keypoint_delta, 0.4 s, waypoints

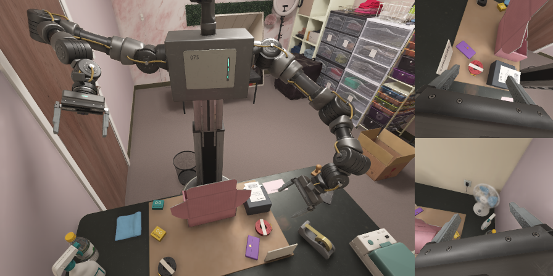R -380 357 460, 13 50 -86, -82 -43 -37, 110. L 318 739 452, -65 76 -3, -23 -15 96, 105. Base. Camera 1709, -1 65 76, 100 2 0

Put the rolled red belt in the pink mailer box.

R500500500 L450584485540531509511508502 B500500500
